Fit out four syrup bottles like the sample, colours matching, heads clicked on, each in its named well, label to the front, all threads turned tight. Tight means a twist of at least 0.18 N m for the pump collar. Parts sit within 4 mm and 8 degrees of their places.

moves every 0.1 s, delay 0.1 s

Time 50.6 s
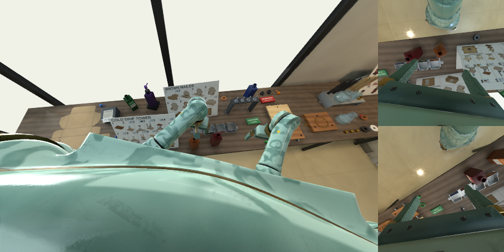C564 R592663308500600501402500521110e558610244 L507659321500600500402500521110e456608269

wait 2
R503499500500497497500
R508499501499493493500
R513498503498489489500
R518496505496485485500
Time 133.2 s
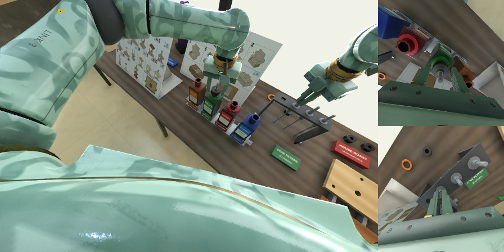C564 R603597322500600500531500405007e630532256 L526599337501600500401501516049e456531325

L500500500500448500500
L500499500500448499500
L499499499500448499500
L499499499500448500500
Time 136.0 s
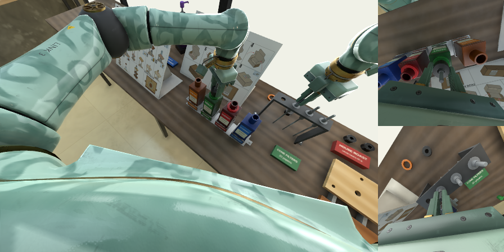C564 R603597322500600500531500405007e630532256 L526599338502600500475501597037e454540325

L500501500500552501500
L500501500501551500500
L500501500501551500500e500516497
L499501500500552500500
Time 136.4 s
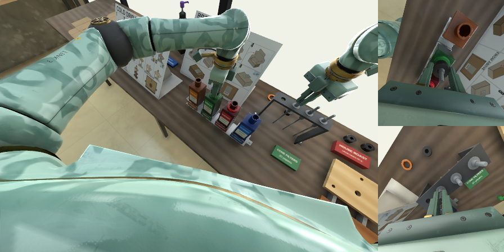C564 R603597322500600500531500405007e630532256 L526599338501600500552500586037e455545324

L500501499500551500500
L500501499501552500500
L500501499500552500500
L500501500500551500500
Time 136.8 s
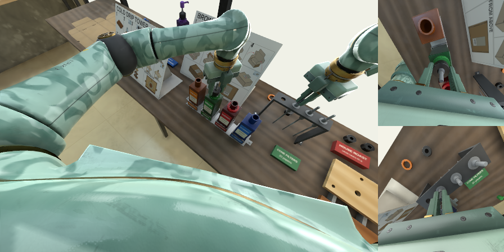C564 R603597322500600500531500405007e630532256 L526599338501600500597499523037e455551323

L500501500500552500500
L499501499500552500500e502515495
L499500499500552500500
L500500500500552500500
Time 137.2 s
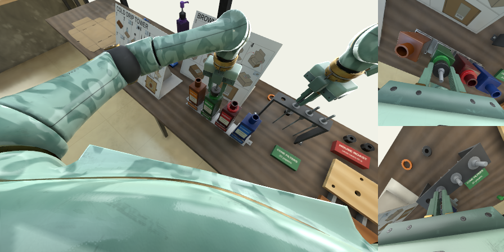C564 R603597322500600500531500405007e630532256 L526600338501600500584499446037e456557321

L500500499500552500500
L499500499500551500500
L499500499500552500500e505514493
L499500499500552500500
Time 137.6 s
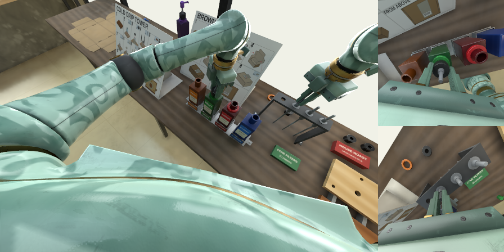C564 R603597322500600500531500405007e630532256 L525600338501600500511500401037e458564318

L500500499500551500500
L500500500500548500500
L499500499500530500500
L499500499500510500500
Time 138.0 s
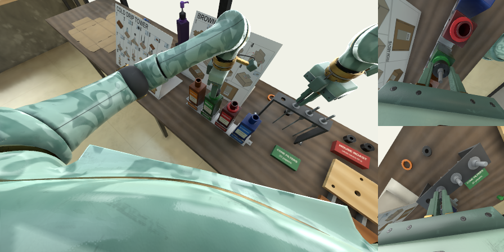C564 R603597322500600500531500405007e630532256 L525600338501600500451501413037e459567317

hold
hold
L500500499499500501511
hold
L500500499500500500500
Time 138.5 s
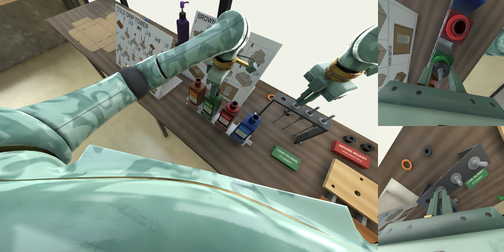C564 R603597322500600500531500405007e630532256 L525600338501600500447500415047e460568316

hold
L499499500500488500500
L499499500500467500500e498494504
L500499500500454500500
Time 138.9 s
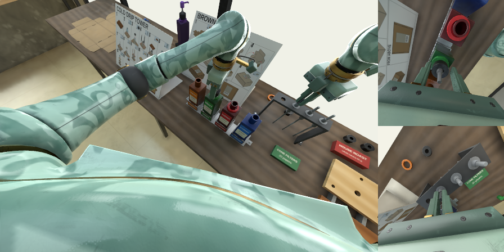C564 R603597322500600500531500405007e630532256 L525600338500600500460500408048e459566317

L500500500500450500500
L500499500500449500500
L500499500500449500500
L500500500500449500500e498490504
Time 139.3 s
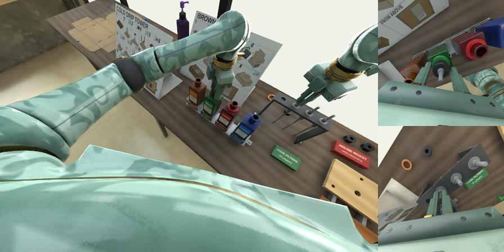C564 R603597322500600500531500405007e630532256 L526600338500600500526500403048e458562319

L500500500500449500500
L500499500500449500500
L500499500500449500500
L500499500500449500500
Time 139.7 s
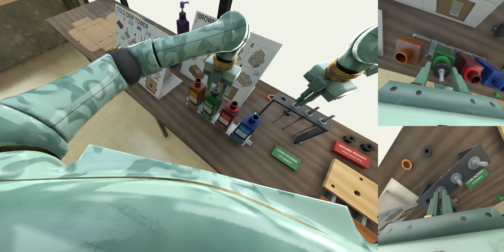C564 R603598322500600500531500405007e630532256 L526600338500600500587500450048e456557321

L500499499500450500500
L500499499500449500500
L500500500500449500500
L499500500500449500500e499492503
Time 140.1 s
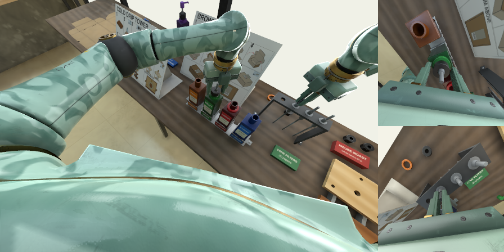C564 R603598322500600500531500405007e630532256 L526600338501600500597500526048e455551323

L499499500500449500500
L500499499500449500500
L500499499500449500500
L500499500500449500500
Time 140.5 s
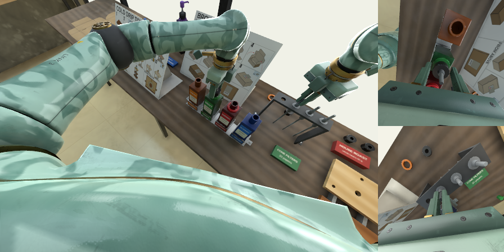C564 R603597322500600500531500405007e630532256 L526600338501600500550500587048e455546324

L500500500500450500500
L500500499500450500500
L499499499500449500500
L499499500500449500500
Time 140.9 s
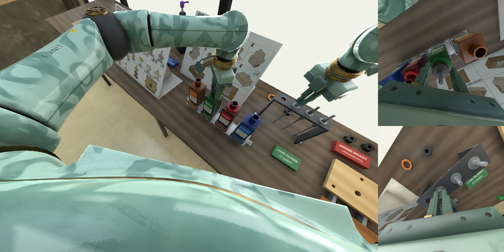C564 R603597322500600500531500405007e630532256 L526600338501600500465500594048e455539325

L500500500500449500500
L500500500500449500500
L500499499500450500500
L500499499500449500500
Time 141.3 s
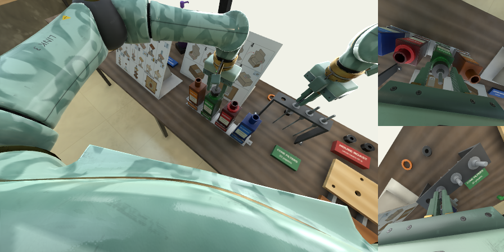C564 R603597322500600500531500405007e630532256 L526600338500600500409500541048e456533325

L500499500500449499500
L499499500500449499500
L499500500500449500500
L500500499500449500500
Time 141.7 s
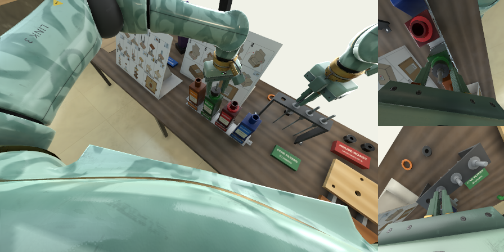C564 R603597322500600500531500405007e630532256 L526600338501600500406501465048e457526324

L500499499500450500500
L500499500500461500500
L500499500500481500500
hold
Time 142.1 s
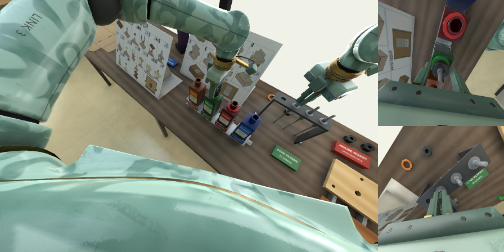C564 R603597322500600500531500405007e630532256 L526599338501600500444501417048e459522324

hold
L500500500500501500486
hold
hold
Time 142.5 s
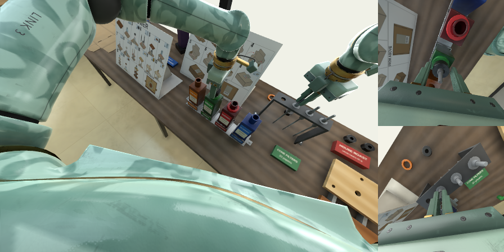C564 R603597322500600500531500405007e630532256 L526599337501600500447500415039e459522323

hold
L499499500500504500500
L499500500500522500495
L500500500500541500500
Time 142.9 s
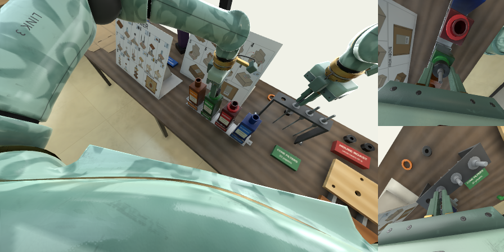C564 R603597322500600500531500405007e630532256 L526599337501600500445500417037e459522324

L500500500500549500500
L499500500500551500500
L499500500500551500500
L499500500500551500500
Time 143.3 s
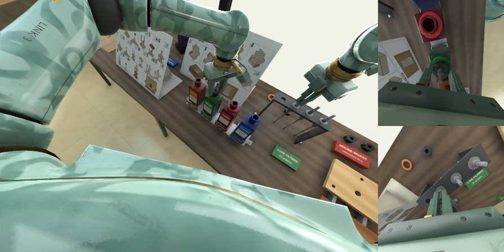C564 R603597322500600500531500405007e630532256 L526600338501600500404501472037e457528325

L500501500500551500500
L500501500500550500500
L500501500501551500500
L500501500501551500500
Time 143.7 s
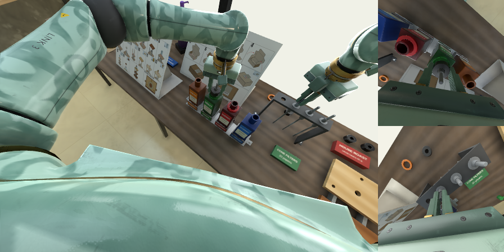C564 R603597322500600500531500405007e630532256 L526600338501600500417501556037e455536325

L500501500500551501500
L500501500500551501500
L500501500501551500500
L500501500501551500500
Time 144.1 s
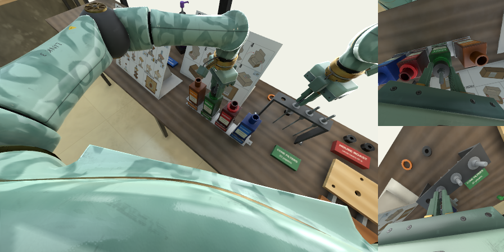C564 R603597322500600500531500405007e630532256 L526600338501600499471501596037e455540325

L500501500501551500500
L500501500501551500500
L500501500501551500500
L500501500501551500500
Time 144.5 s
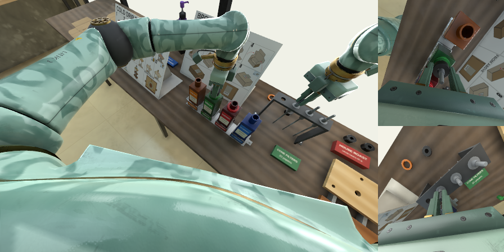C564 R603597322500600500531500405007e630532256 L526600338501600500547500588037e455546324

L500501500501551500500
L500501500500551500500e502515496
L500501500500551500500
L500501499500551500500
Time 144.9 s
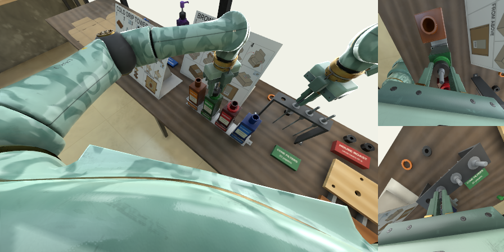C564 R603597322500600500531500405007e630532256 L526600338501600500596499529037e455551323

L500501499501551500500
L500500499500551500500
L499500499500551500500
L499500499500551500500e503514494
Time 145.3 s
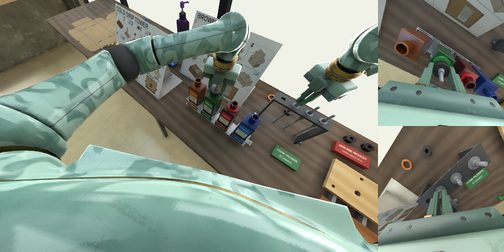C564 R603597322500600500531500405007e630532256 L526600338501600500588499453037e456556322

L500500500500551500500
L500500500500551500500
L499500499500551500500
L499500499500551500500
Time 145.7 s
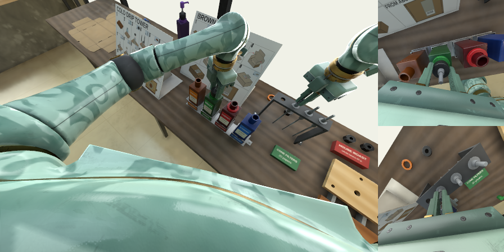C564 R603598322500600500531500405007e630532256 L526601338501600500529500404037e457562319

L499500500500550500500e505513494
L499500500500547500500
L499500500500529500500
L499500499500510500500
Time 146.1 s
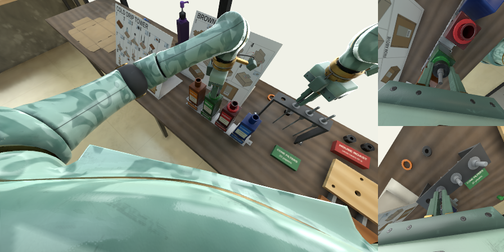C564 R603597322500600500531500405007e630532256 L525601338501600500455500411037e459567317

hold
hold
L500500500499500500511
hold
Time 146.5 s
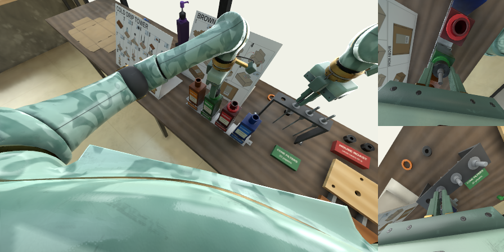C564 R603597322500600500531500405007e630532256 L525601338501600500447501415037e459568316

hold
hold
L500500499500496500500
L500500499500479501500
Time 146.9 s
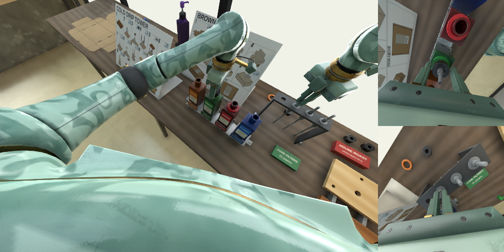C564 R603597322500600500531500405007e630532256 L525601338501600499447500415048e459567316

L499499500500462501500
L499499500500454500500
L500499500501453500500e497492504
L501499500501453500500
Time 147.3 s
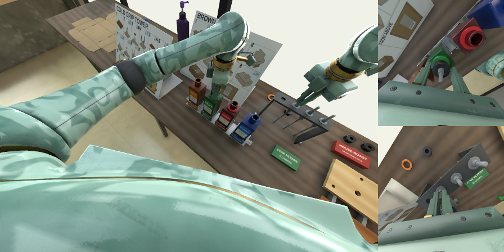C564 R603597322500600500531500405007e630532256 L525601338500600499494500400048e458564319

L501499499500453500500
L499500499500452500500
L499500500500452500500
L500499500500453499500
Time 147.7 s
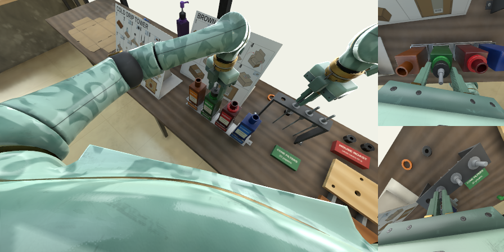C564 R603597322500600500531500405007e630532256 L526601338500600500562500421048e457559321

L501499500500453499500
L500499500500452500500
L500500500500453500500
L500500500500453500500e499493502
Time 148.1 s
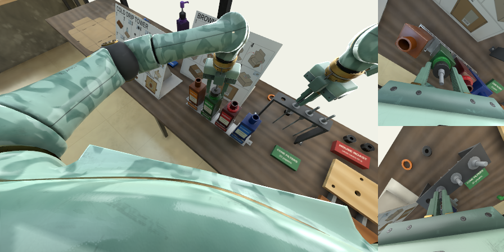C564 R603597322500600500531500405007e630532256 L526601338501600500599499483048e455554322

L500499500500453500500
L499499499500452500500
L499499499500456500500
L500500499500473500500
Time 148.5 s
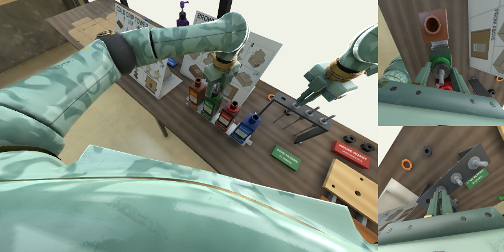C564 R603597322500600500531500405007e630532256 L526600338501600500585499553048e455550324

hold
hold
hold
L500499500500500500486
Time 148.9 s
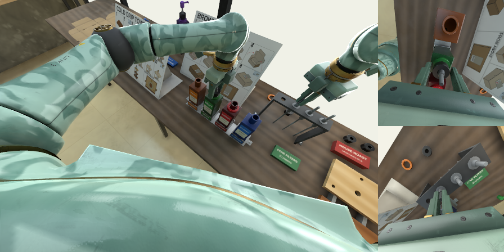C564 R603597322500600500531500405007e630532256 L526601338501600500570499572048e455548324

hold
hold
hold
L500500499500512500500
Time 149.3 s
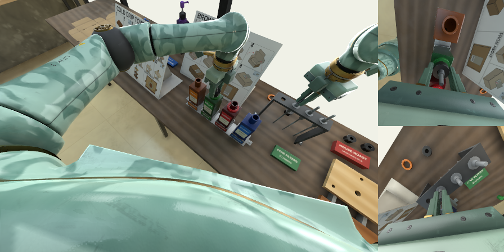C564 R603597322500600500531500405007e630532256 L526601338501600500570500572037e455548324

L500500500500534500495
L500500500500548499500
L500500500500551499500
L500500500500552500500
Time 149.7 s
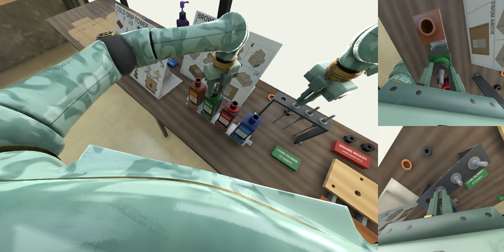C564 R603597322500600500531500405007e630532256 L526601338501600500597499526037e455551323

L500500500500553500500
L499500500500552499500e502515495
L499500500500552499500
L500500500500553500500
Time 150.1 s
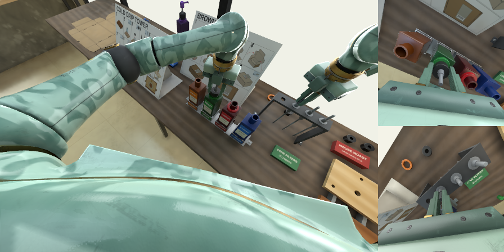C564 R603598322500600500531500405007e630532256 L526601338501600500586499449037e456557322

L500500500500553500500
L500500499501553500500
L500500499501554500500e504514494
L499500500500546500500
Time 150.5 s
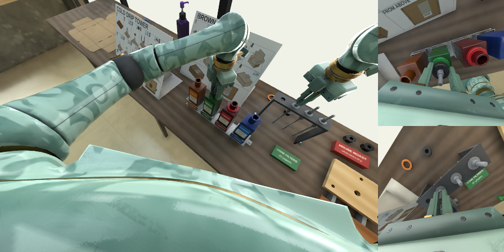C564 R603598322500600500531500405007e630532256 L526601338501600500522500402037e457561320

L499500500500532500500
L499500500500520500500
L500500500500512500500
L500500500500506500500
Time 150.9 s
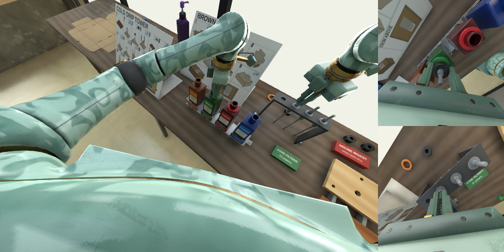C564 R603597322500600500531500405007e630532256 L526601338501600499480500402038e459565318

hold
hold
L499500500500503500500
L499500500500506500500
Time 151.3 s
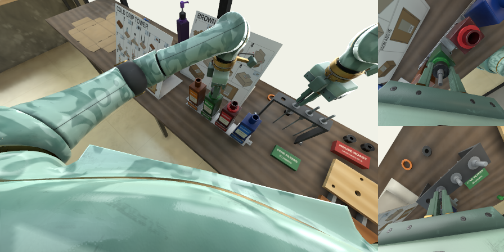C564 R603597322500600500531500405007e630532256 L526601338501600499476500403037e459565318

L500500500500511500500
L500500500500516500500
L500500499500514500500
L500500499500509500500
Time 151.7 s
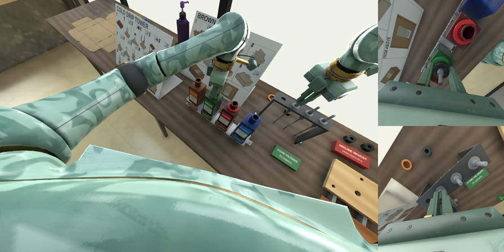C564 R603597322500600500531500405007e630532256 L526601338501600500459500409038e459566317

hold
hold
R500481500 L500500500500502500511
R499462500
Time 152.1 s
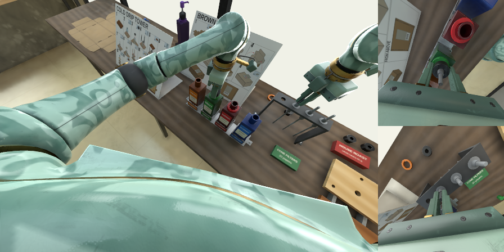C564 R603596322500600499531499405007e630532256 L526601338501600499456500410037e459566317

R499453500e499476498
R500450500 L499497499500500500500
R500448499 L497482499500494500500
R499449499 L494466499500486500500
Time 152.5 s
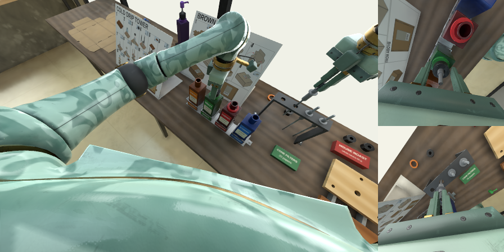C564 R603575322500600500531500405007e629523255 L526600338501600499456500410048e459566317

R499451500 L485459498500480500500
R497455500 L473462497499477500500
R492465500 L461472497499475500500
R486477500 L453482496500474500500
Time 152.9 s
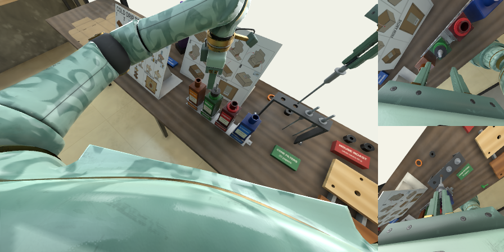C564 R602554322500600500531500405007e626512256 L515582337501600500491500400048e446549325

R476485500 L448490495500474500500
R466490499 L447496495499474500500e447490497
R457495499 L446500495499473501500e447494492
R451498500 L446501496499473501516e447495487
